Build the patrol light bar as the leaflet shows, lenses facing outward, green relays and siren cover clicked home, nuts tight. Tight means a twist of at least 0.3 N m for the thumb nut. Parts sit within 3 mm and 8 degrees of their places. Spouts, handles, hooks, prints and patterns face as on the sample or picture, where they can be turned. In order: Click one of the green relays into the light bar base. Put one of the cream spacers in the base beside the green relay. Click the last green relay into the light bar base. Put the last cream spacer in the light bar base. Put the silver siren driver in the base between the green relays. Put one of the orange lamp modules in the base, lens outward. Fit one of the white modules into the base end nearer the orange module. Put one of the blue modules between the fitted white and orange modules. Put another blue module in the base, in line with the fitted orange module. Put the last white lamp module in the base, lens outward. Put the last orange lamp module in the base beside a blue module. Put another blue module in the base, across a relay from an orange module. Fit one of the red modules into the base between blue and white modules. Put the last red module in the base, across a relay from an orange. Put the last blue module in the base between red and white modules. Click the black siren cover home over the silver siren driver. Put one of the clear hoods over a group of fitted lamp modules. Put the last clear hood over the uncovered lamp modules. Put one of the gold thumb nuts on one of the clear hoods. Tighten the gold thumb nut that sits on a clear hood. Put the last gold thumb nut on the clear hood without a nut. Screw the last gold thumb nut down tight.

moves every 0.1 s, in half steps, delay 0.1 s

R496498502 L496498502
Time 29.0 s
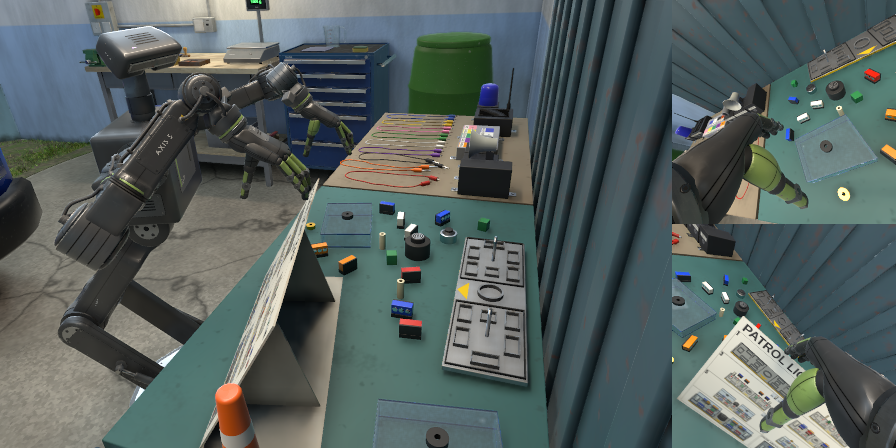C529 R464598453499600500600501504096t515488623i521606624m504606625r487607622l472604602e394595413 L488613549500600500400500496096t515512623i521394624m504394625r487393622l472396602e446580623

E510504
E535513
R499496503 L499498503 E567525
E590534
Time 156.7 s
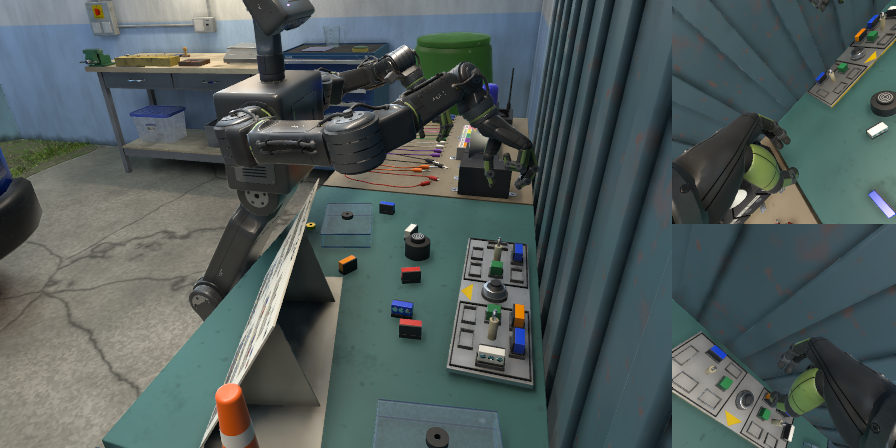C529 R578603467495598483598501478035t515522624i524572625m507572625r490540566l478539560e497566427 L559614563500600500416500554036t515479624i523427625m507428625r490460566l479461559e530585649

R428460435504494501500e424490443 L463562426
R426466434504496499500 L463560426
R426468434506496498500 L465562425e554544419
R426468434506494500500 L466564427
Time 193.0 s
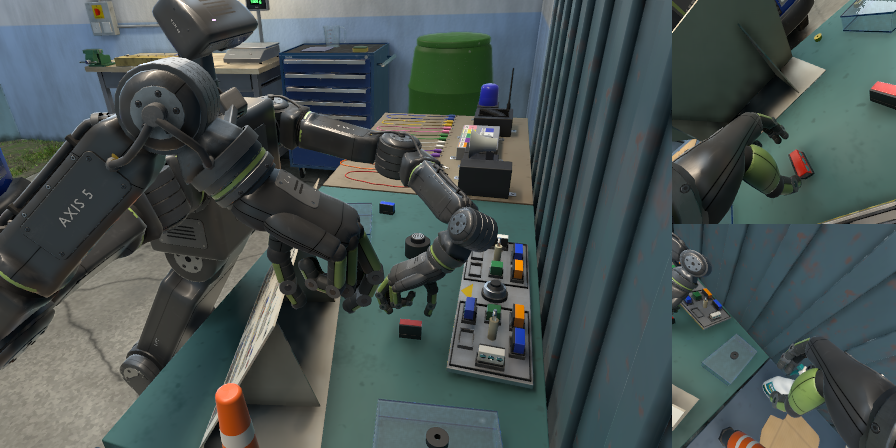C529 R492575340500600500600500495035t515522624i524572625m507572625r490540566l478539560e410574337 L527653430500600500597500474059t515490624i524416625m507416625r490460566l479461559e527595490

hold
L501506502500498500500
L503514501500496500500
L505524503500494500500
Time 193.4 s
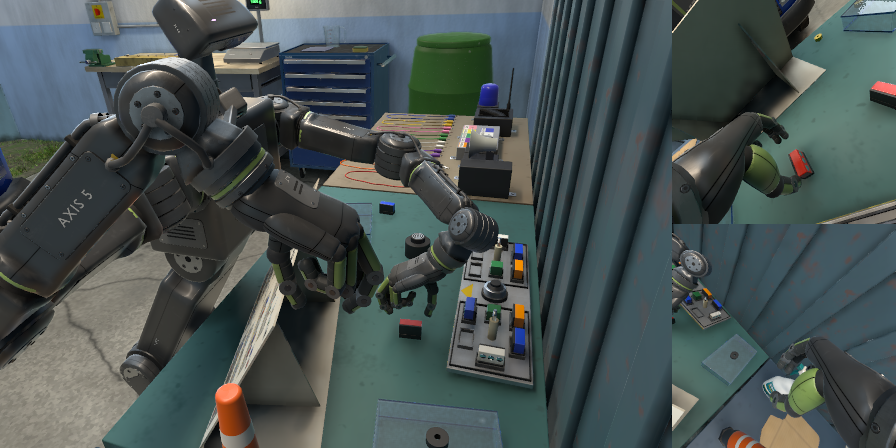C529 R492575340500600500600500495035t515522624i524572625m507572625r490540566l478539560e410574337 L527655430500600500597500475059t515490624i524416625m507416625r490460566l479461559e527596489

L505530503498494501500
L501530502
L499524503
L499516503
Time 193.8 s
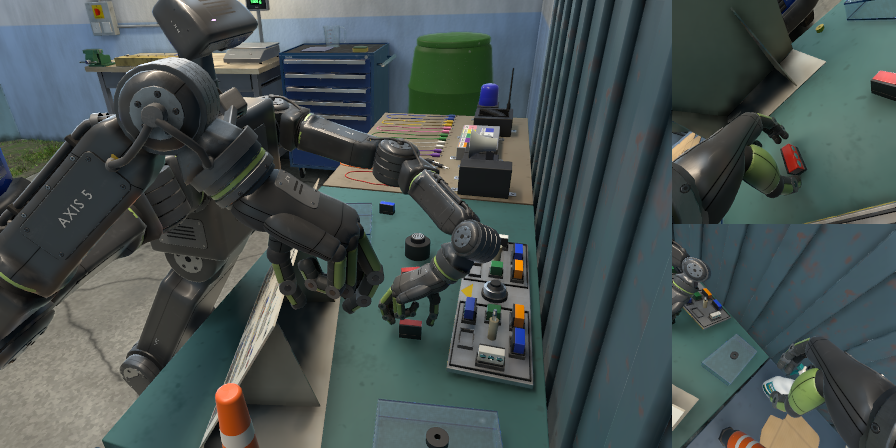C529 R492575340500600500600500495035t515522624i524572625m507572625r490540566l478539560e410574337 L528661430500600500598500478059t515490624i524416625m507416625r490460566l479461559e526600489

L499510503
L499504503
hold
hold
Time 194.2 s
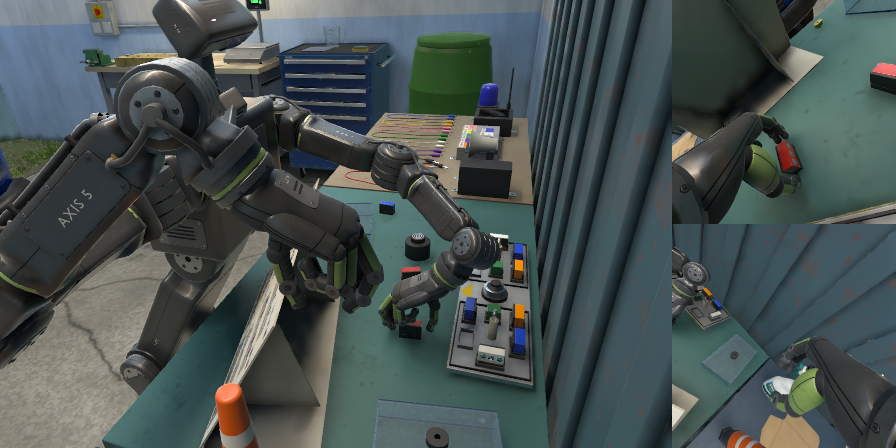C529 R492575340500600500600500495035t515522624i524572625m507572625r490540566l478539560e410574337 L529663430500600500598500478059t515490624i524416625m507416625r490460566l479461559e525600489

L497498503t500493500i500506500m500506500
Lt500487500i500512500m500512500
L499498503i500512500m500512500
Lt501495500i500502500m500502500
Lt501489498i499503499m499503499r500499498l500500498
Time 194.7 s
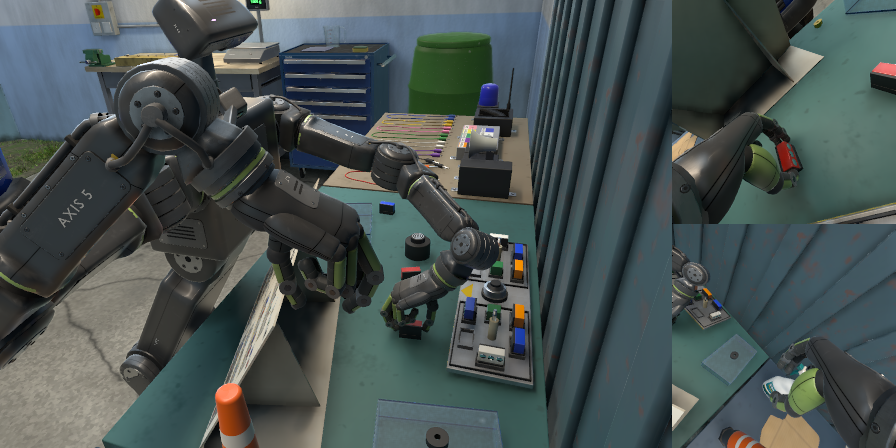C529 R492575340500600500600500495035t515522624i524572625m507572625r490540566l478539560e410574337 L528663430500600500598500478041t514482624i524426626m507426626r490460566l479461559e525600489

Lt502480495i499507498m499507497r500500497
Lt501480495i499510498m499509497l501500497
Lt501480496i499512498m500511497r500500497
Lr500500497l501499498
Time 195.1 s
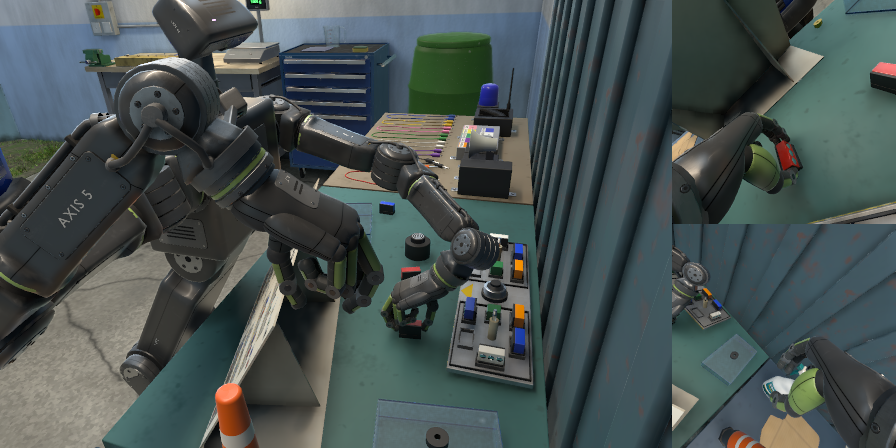C529 R492575340500600500600500495035t515522624i524572625m507572625r490540566l478539560e410574337 L528664430500600500598500478039t515479624i523424625m506425625r490460563l479461557e525600489

Lm500511497l500500498
Lr500500497l500500498
L499494503500498500500
L503480501500492500500t502479495r500499497l500499498
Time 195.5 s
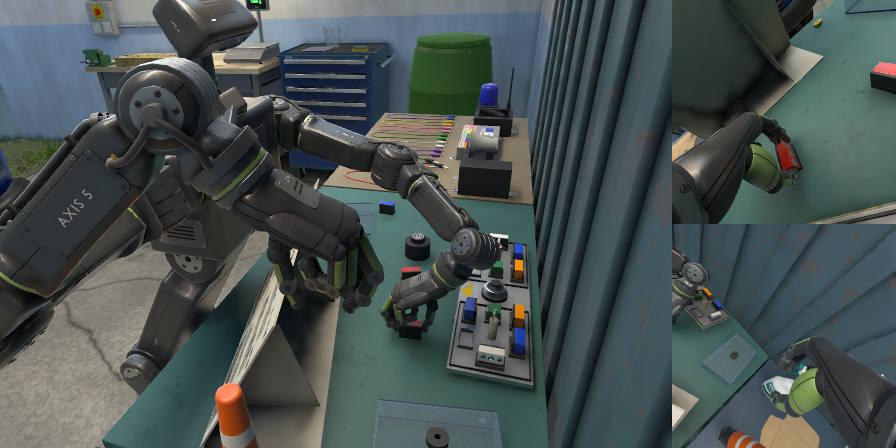C529 R492575340500600500600500495035t515522624i524572625m507572625r490540566l478539560e410574337 L528663430500600500598500478039t515480624i523425625m506425625r490460560l479460554e526600489

L508466499500482500500
L517462494500466500500e511478513
L529464491500450500500t501479495r500499498l500499498
L534470489500442500500
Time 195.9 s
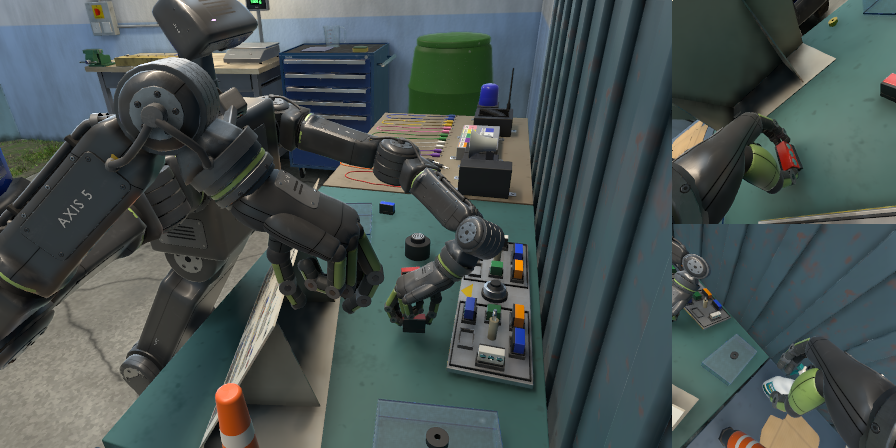C529 R492575340500600500600500495035t515522624i524572625m507572625r490540566l478539560e410574337 L532657429500600500600500498039t515480624i523425625m506425625r490459558l478459552e528597492

L534480489500440500500
L534484489500440500500r500498499
L534488489500440500500
L534490489499440498500e510496530
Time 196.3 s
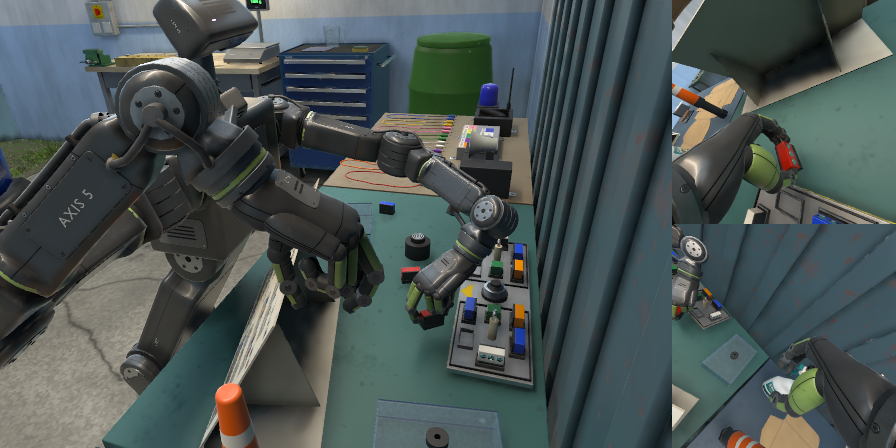C529 R492575340500600500600500495035t515522624i524572625m507572625r490540566l478539560e410574337 L540653425500600500590500543039t514480624i523426625m506425625r490458556l478459551e530597499

L534492489499440498500e510492530
L536492488500440500500e507494527
L534494489500442500500e506496523
L530498490498448501500e505496522
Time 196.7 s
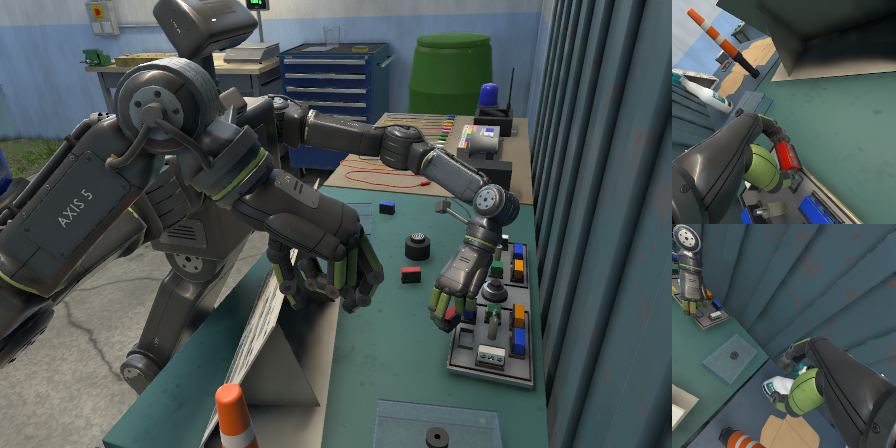C529 R492575340500600500600500495035t515522624i524572625m507572625r490540566l478539560e410574337 L548652422500600501562499579039t514480624i523426625m506425625r490457556l478459551e532595506

L525500492497456499500
L517504494499466498500
L510508497500478500500
L504506501
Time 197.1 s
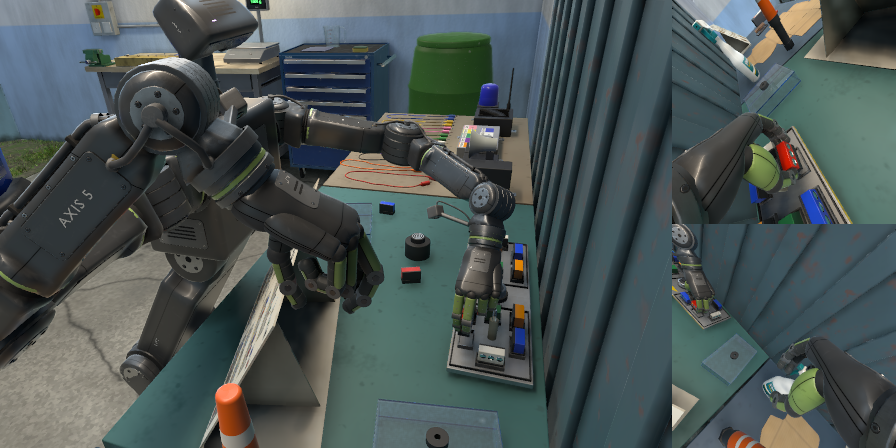C529 R492575340500600500600500495035t515522624i524572625m507572625r490540566l478539560e410574337 L553653420500600500535500594039t514480624i523426625m506425625r490457556l478459551e533595509

hold
hold
hold
L497504503500498500500
L497510503
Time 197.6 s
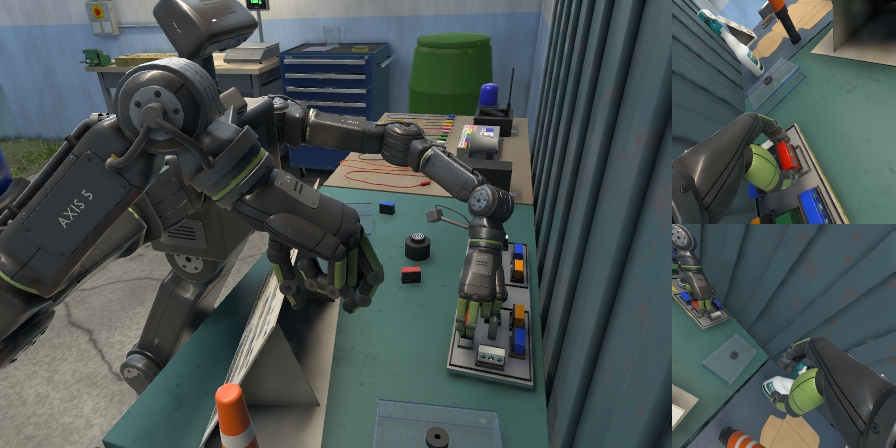C529 R492575340500600500600500495035t515522624i524572625m507572625r490540566l478539560e410574337 L554654420500600500533500594039t514480624i523426625m506425625r490457556l478459551e532595509

L499514503
L498516501499498498500
L496514501
L497512503500500500500
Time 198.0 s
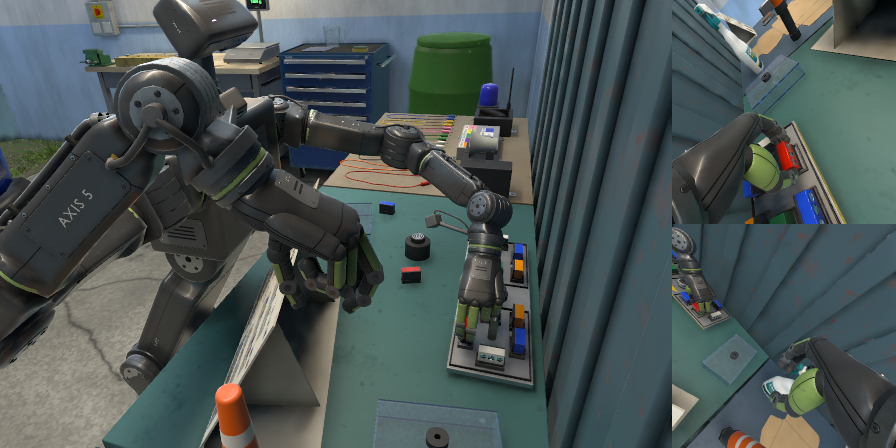C529 R492575340500600500600500495035t515522624i524572625m507572625r490540566l478539560e410574337 L553658420500600500532500595039t514480624i523426625m506425625r490457556l478459551e532597509

L499508503
L499504503
hold
hold
Lt501489498i500505499m500505499
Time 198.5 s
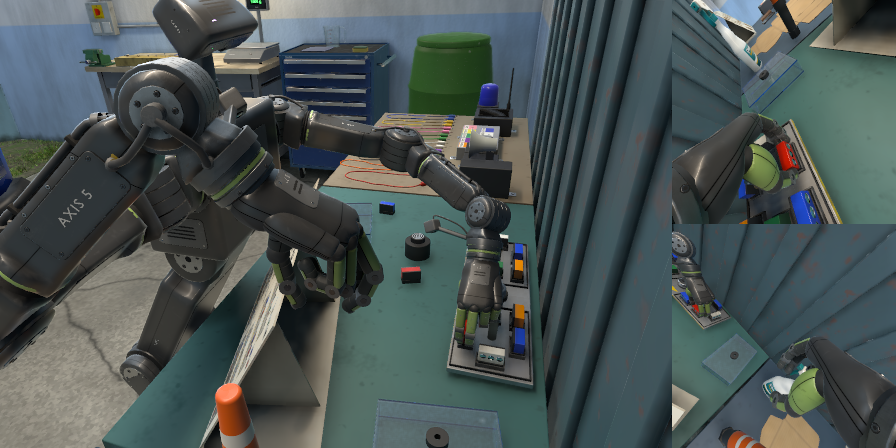C529 R492575340500600500600500495035t515522624i524572625m507572625r490540566l478539560e410574337 L553659420500600500532500595040t514480624i524425625m506425625r490457556l478459551e532598509

L499498503t500501500i500501500m500501500
L499494503t500502500i500498500m500498500
L499488503t500504500i500496500m500496500
L499478503t500505500i500494500m500494500r500501502l500501501
L499468503t501505500i500496500r500504503l501502505
L497470503t501503500i500499500m500499500r500501505l500501504
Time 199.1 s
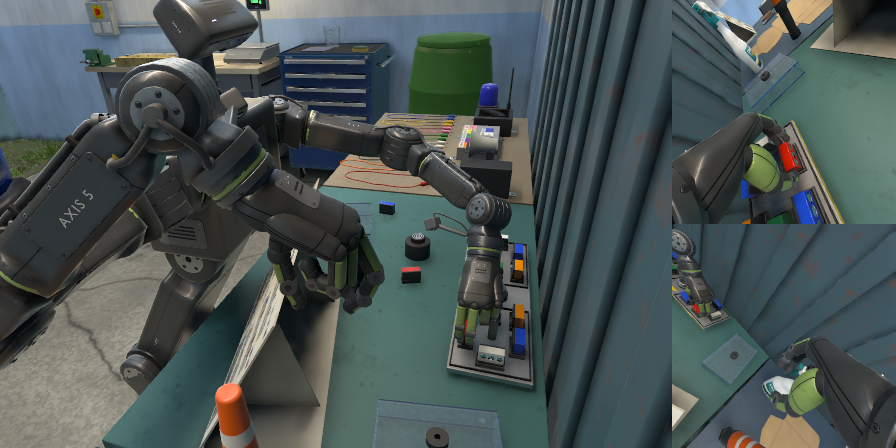C529 R492575340500600500600500495035t515522624i524572625m507572625r490540566l478539560e410574337 L553656420500600500532500595049t514485624i524420625m506420625r490458557l478459551e532596509

L497476505r500501504l500501503
L499486503r499499505l501501504
Lr500501505l501501504
Lr500501504l501500504
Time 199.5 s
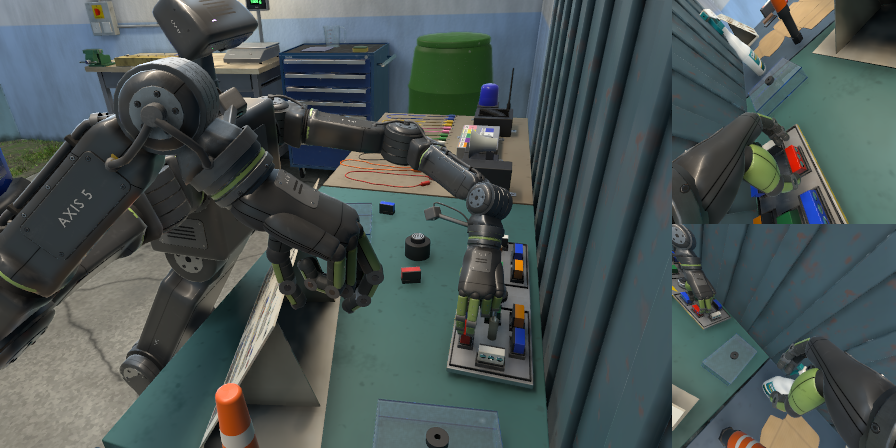C529 R492575340500600500600500495035t515522624i524572625m507572625r490540566l478539560e410574337 L553652420500600500532500595051t515487624i524420625m506420625r490459563l479461557e533595510

Lr500500502
L497498505500502500500t500504500i500496500m500496500r500500501
L494496519500510500500
L488492535500520500500t500503500e502496518
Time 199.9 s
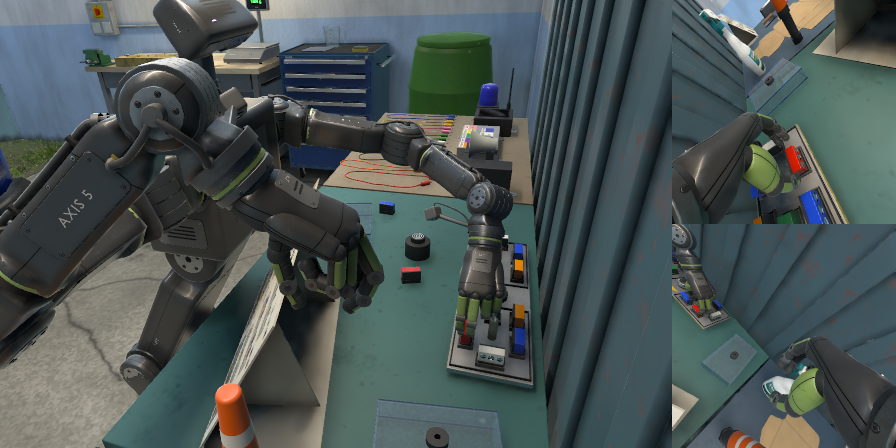C529 R492575340500600500600500495035t515522624i524572625m507572625r490540566l478539560e410574337 L553652420500600500533500594055t515489624i524418625m506418625r490460566l479461560e533595511

L481488557500532500500e504496530
L476484575500542500500e504494543
L471482585498550501500
L470480590498554501500
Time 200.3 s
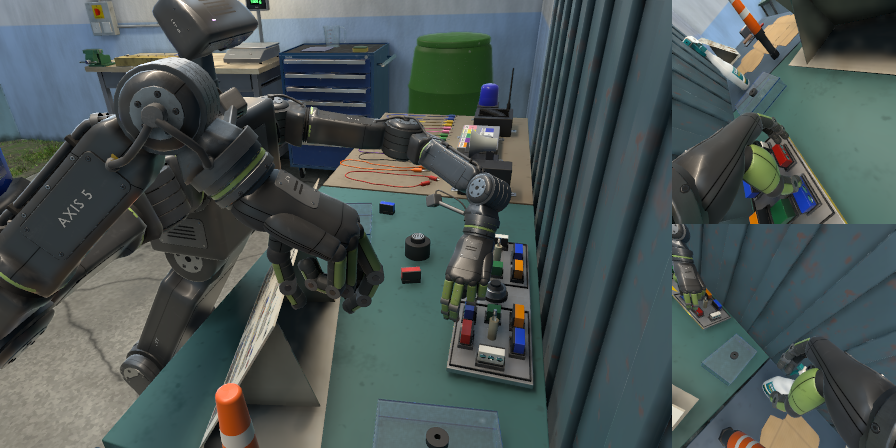C529 R492575340500600500600500495035t515522624i524572625m507572625r490540566l478539560e410574337 L549650433501600500557499582059t515490624i524416625m506416625r490460566l479461560e533594521

L469482592500556500500
L469484592502556499500
L469484590501556502500e497490537
L469486590501556502500e496486539
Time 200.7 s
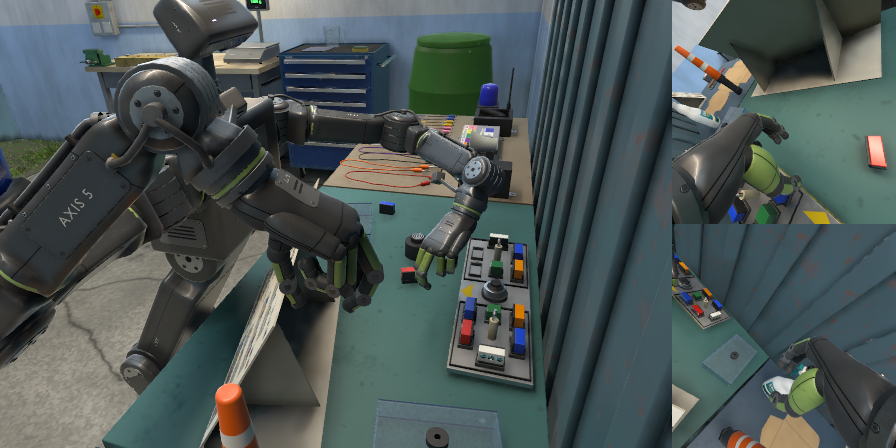C529 R492575340500600500600500495035t515522624i524572625m507572625r490540566l478539560e410574337 L543646453501600499586500552059t515490624i524416625m506416625r490460566l479461560e533593531

L471496592503554501500e493494538
L472506587503552501500e492502534
L477518571500544500500e493502530
L482532554500532500500
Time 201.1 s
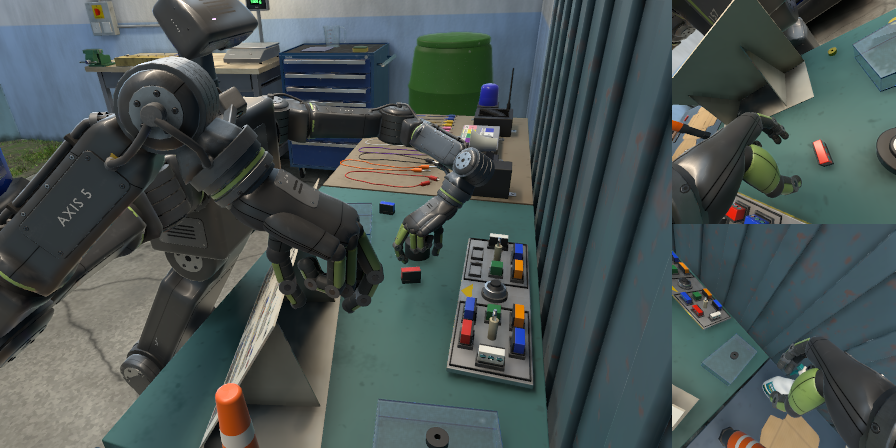C529 R492575340500600500600500495035t515522624i524572625m507572625r490540566l478539560e410574337 L537646471500600499599500514059t515490624i524416625m506416625r490460566l479461560e531592540

L490532533503518501500
L494526515503508501500
L497514505
hold
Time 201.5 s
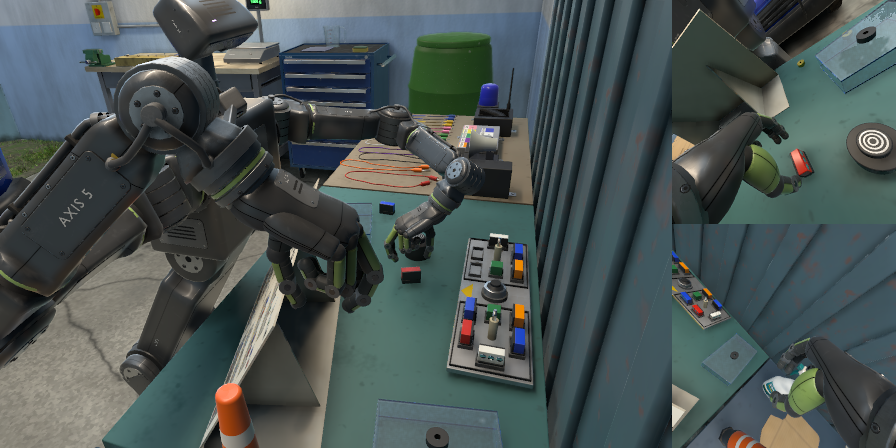C529 R492575340500600500600500495035t515522624i524572625m507572625r490540566l478539560e411574337 L535653477500600500600500502059t515490624i524416625m506416625r490460566l479461560e530594541

hold
L499506503
L501518502499498498500
L500530500499496498500
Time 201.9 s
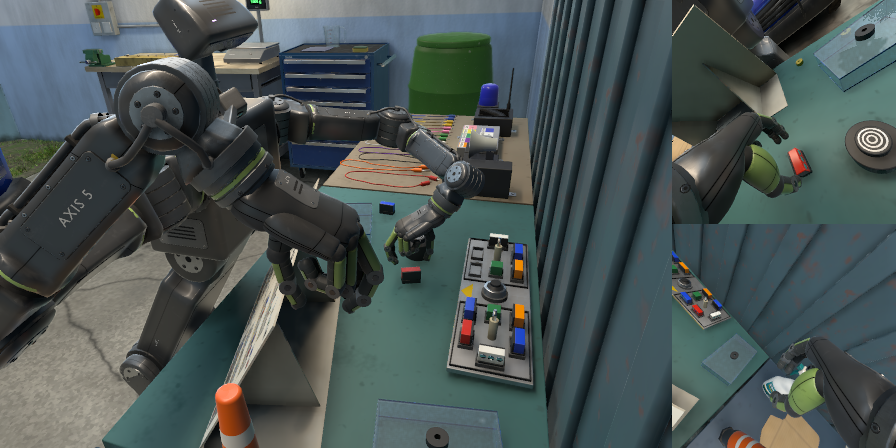C529 R492575340500600500600500495035t515522624i524572625m507572625r490540566l478539560e410574337 L535655477500600500600500503059t515490624i524416625m506416625r490460566l479461560e530595541

L500534500
L499532503
L499528503
L499520503
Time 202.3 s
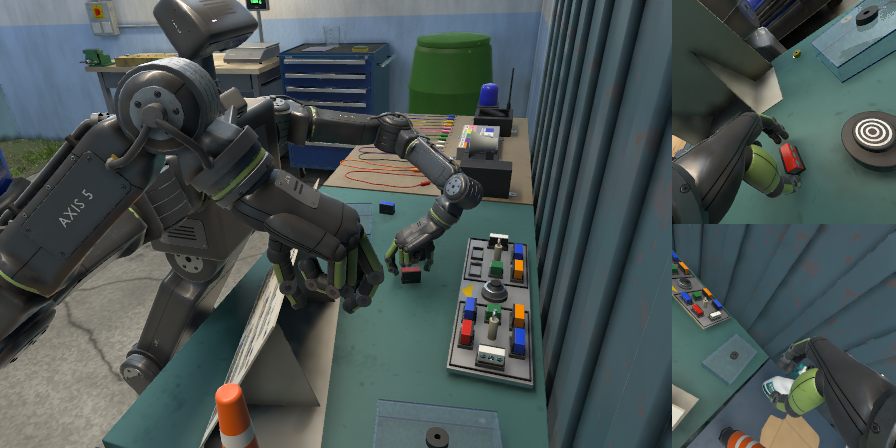C529 R492575340500600500600500495035t515522624i524572625m507572625r490540566l478539560e410574337 L535663477500600500600500504059t515490624i524416625m506416625r490460566l479461560e530599540

L499512503
L499504503
hold
hold
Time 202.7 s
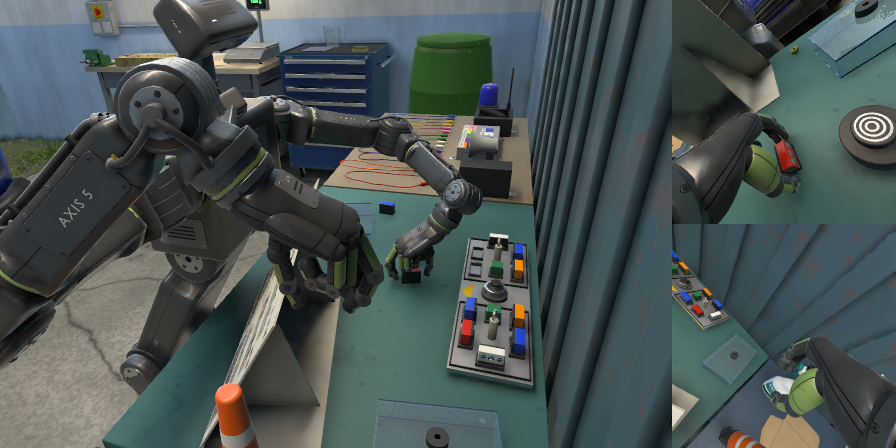C529 R492575340500600500600500495035t515522624i524572625m507572625r490540566l478539560e410574337 L535664477501600500600499504059t515490624i524416625m506416625r490460566l479461560e529600540

Lt500487500i500512500m500512500
hold
Lt500497500i500504500m500504500
Lt501495499i500501499m500501499r500500499l500500499
Lt501486497i499505499m500504498r500500497l500500497
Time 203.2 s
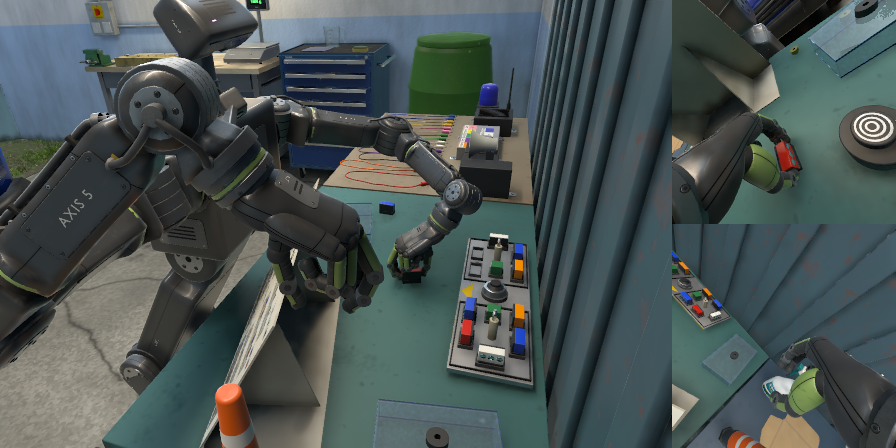C529 R492575340500600500600500495035t515522624i524572625m507572625r490540566l478539560e410574337 L535664477501600500600499504043t515483625i524424625m507424625r490460566l479461560e529600540

Lt502478495i499510498m499510497
Li499510499r500500497l501500497
Lt501480496i499512499m499511498r500500497l501499497
Li499512498
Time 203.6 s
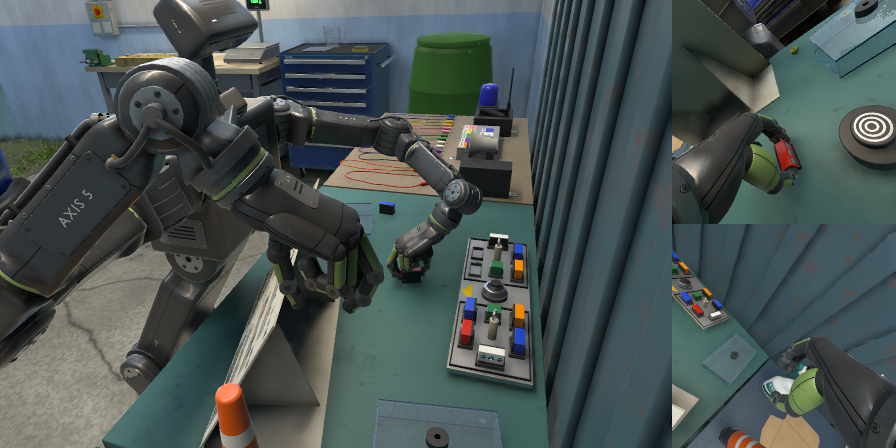C529 R492575340500600500600500495035t515522624i524572625m507572625r490540566l478539560e410574337 L535664477501600500600499504039t515479624i524425625m506425625r490460562l479461556e529600540

Li499511498r500500497l500500498
Lr500500497l500500498
L505496503498494501500
L517490501498484501500
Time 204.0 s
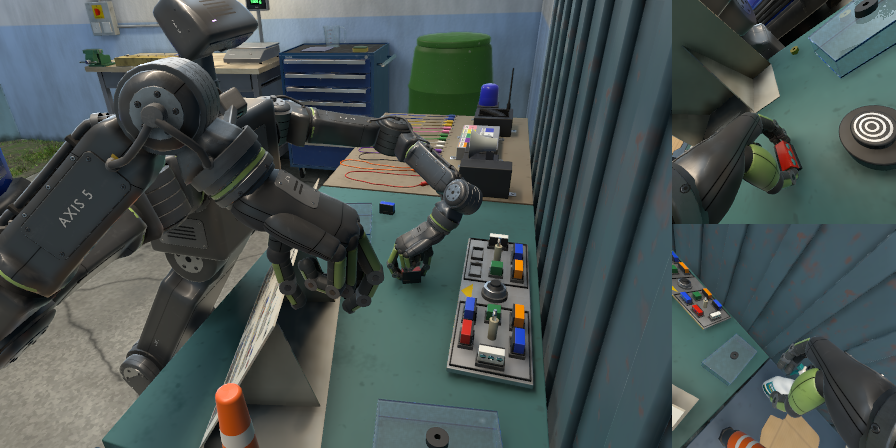C529 R492575340500600500600500495035t515522624i524572625m507572625r490540566l478539560e410574337 L535664477500600500600500504039t515480624i523426625m506426625r490460559l479460553e529600540

L532482502500470500500m500509497r500499498l500499498
L547474503500456500500e500484513
L558470504500446500500e499482515
L564468504500442500500r499498499l500499499e497488516
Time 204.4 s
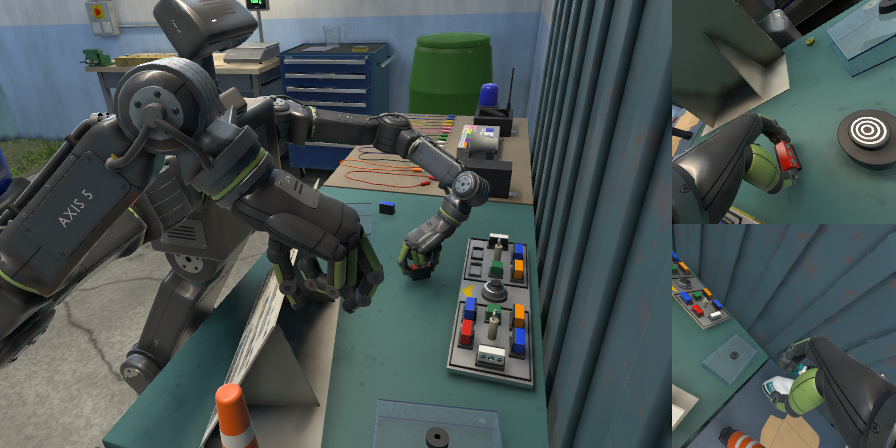C529 R492575340500600500600500495035t515522624i524572625m507572625r490540566l478539560e410574337 L544660477500600500595500531039t515480624i523426625m506426625r491459557l478459551e529597543

L564468504500442500500e498488513
L564470504500442500500e498486513
L564472504498440501500e498488513
L564478504498440501500
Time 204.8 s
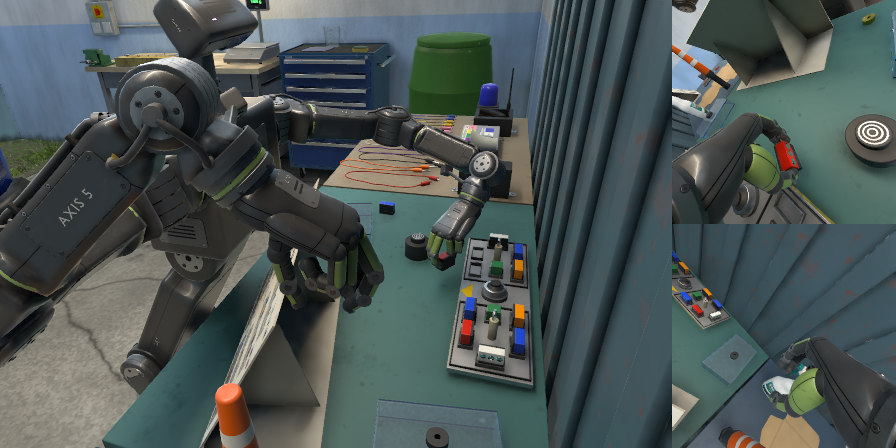C529 R492575340500600500600500495035t515522624i524572625m507572625r490540566l478539560e410574337 L559654477500600500572500569039t515480624i523426625m506426625r490458556l478458551e529595546

L560484503499446498500
L552494504499452498500
L539506502500464500500
L522518503500478500500
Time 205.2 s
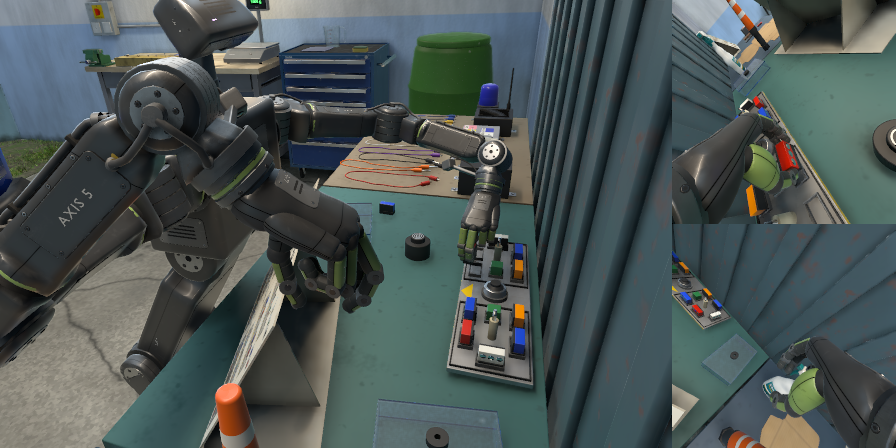C529 R492575340500600500600500495035t515522624i524572625m507572625r490540566l478539560e410574337 L571652478499600500540501592039t515480624i523426625m506426625r490458556l478458551e528595547

L509516501499490498500
L501508502499496498500
hold
hold
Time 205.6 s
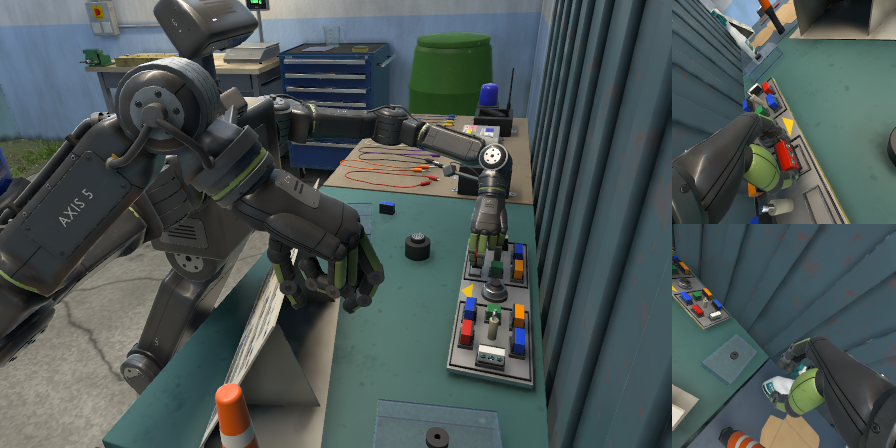C529 R492575340500600500600500495035t515522624i524572625m507572625r490540566l478539560e410574337 L574655478500600499532501595039t515480624i523426625m506426625r490458556l478458551e528596547

hold
L497502503
L496508501
L496514501
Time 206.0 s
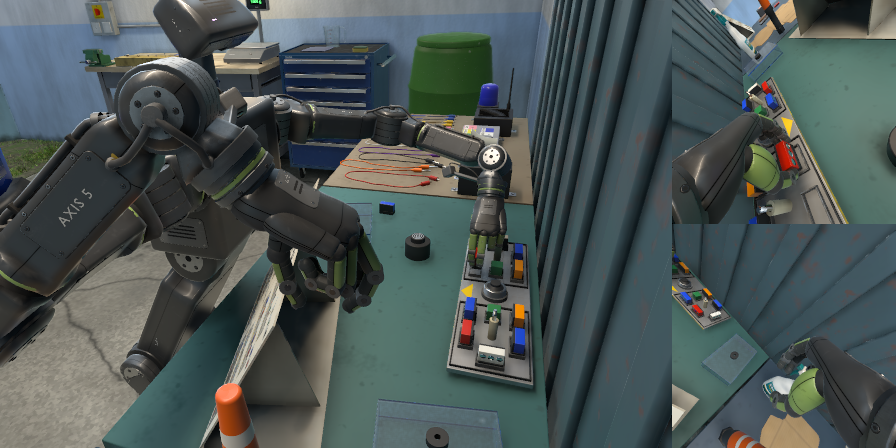C529 R492575340500600500600500495035t515522624i524572625m507572625r490540566l478539560e410574337 L573656478500600499533501595039t515480624i523426625m506426625r490458556l478458551e528596547

L496514501
L497512503
L497510503
L499508503
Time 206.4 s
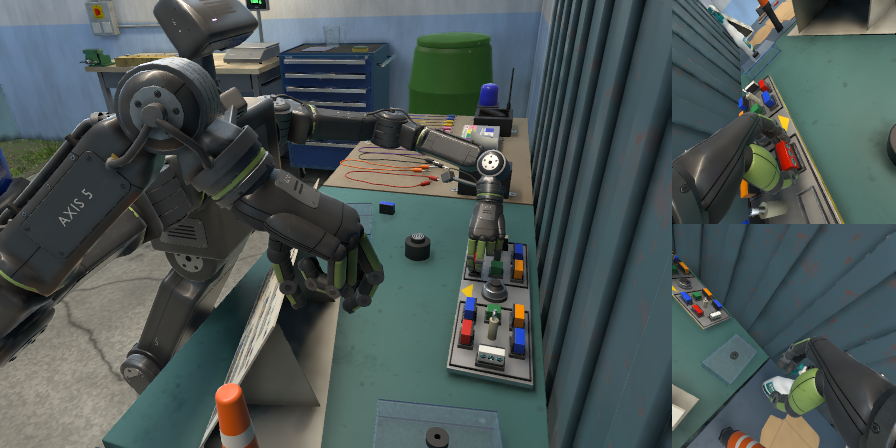C529 R492575340500600500600500495035t515522624i524572625m507572625r490540566l478539560e410574337 L573659478500600499533501595039t515480624i523426625m506426625r490458556l478458551e528598547

L499504503
L499500503
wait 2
Lt500490498i500505499m500505499
L499496503t501500500i500501500m500501500
L499492503t500502500i500498500m500498500
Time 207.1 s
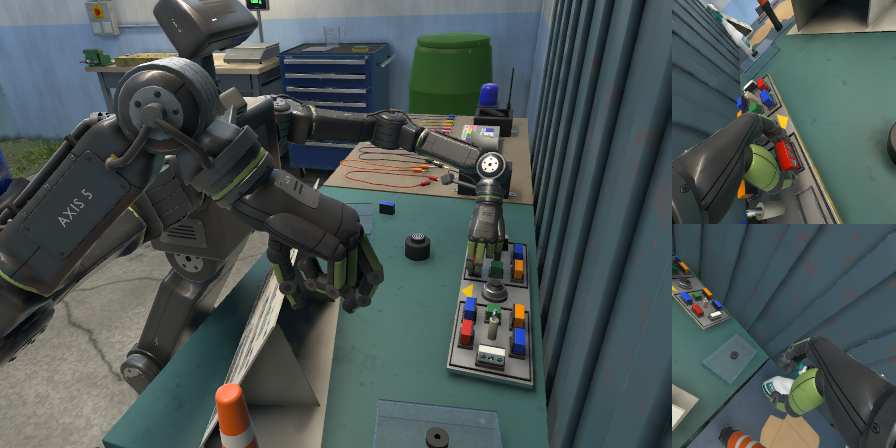C529 R492575340500600500600500495035t515522624i524572625m507572625r490540566l478539560e410574337 L573660477500600499533501594040t515481624i524425625m506425625r490458556l478458551e528598547

L499488503t500504500i500496500m500496500
L499478503t500508500i500491500m500491500r500501502l500501501e504484501
L499468503t500508500r500503503l501503503
L499470503t500505500i500496500m500496500r500502506l501502505
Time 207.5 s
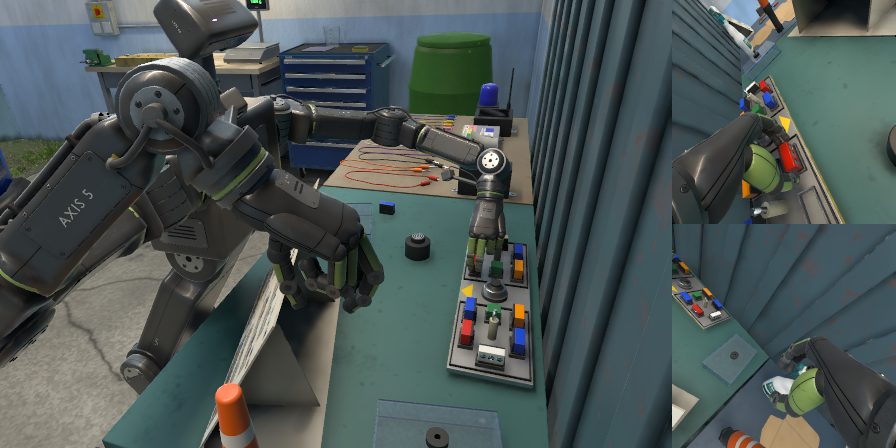C529 R492575340500600500600500495035t515522624i524572625m507572625r490540566l478539560e410574337 L573656478500600499533501594055t515488624i524417626m506417625r490459558l478460552e528595548

L496478501r500501504
L496488501r500500503l500500502
L499494503r500500502l500499503
Lr500500502
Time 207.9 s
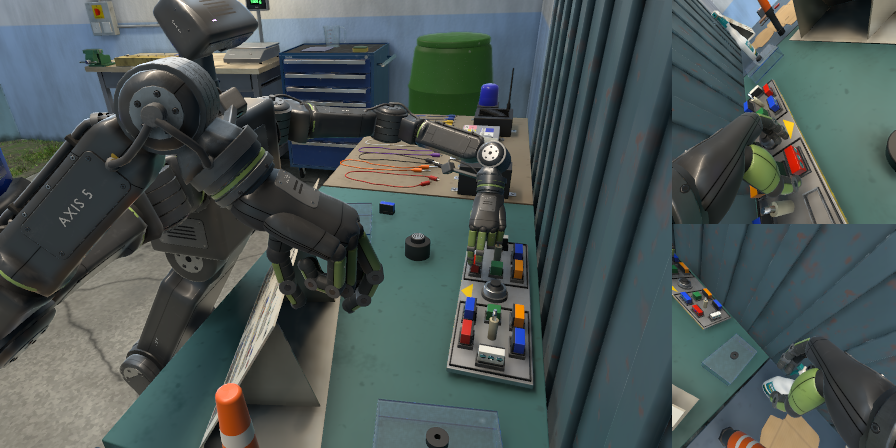C529 R492575340500600500600500495035t515522624i524572625m507572625r490540566l478539560e410574337 L573653478500600499533501595058t515490624i524417625m506417625r490460563l478460557e528594548

Lr500500502
L499496503t500501500i500499500m500499500r500500502l500500501
L495484510500496500500r500500502
L487472523500490500500r500500502
L476470550500478500500l501501501
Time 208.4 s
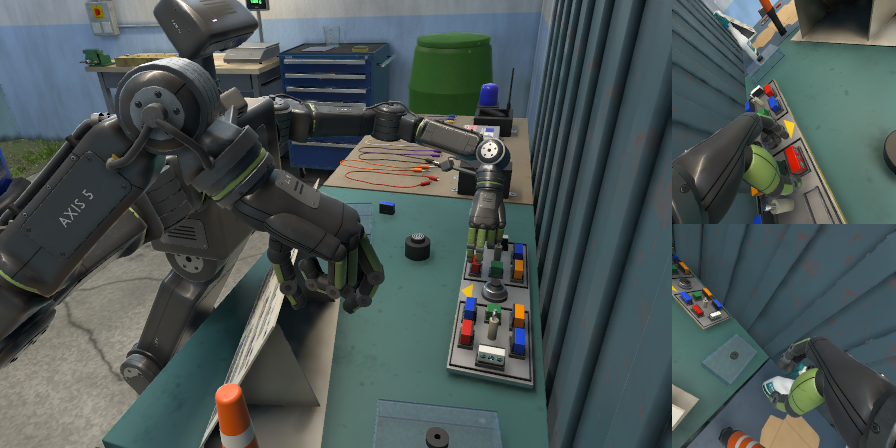C529 R492575340500600500600500495035t515522624i524572625m507572625r490540566l478539560e410574337 L572650480500600500529500596059t515490624i524416625m506416625r490460565l478460558e527593552

L465476573500468500500
L457482588500460500500
L455490593500458500500
L454496591501458502500e421474587
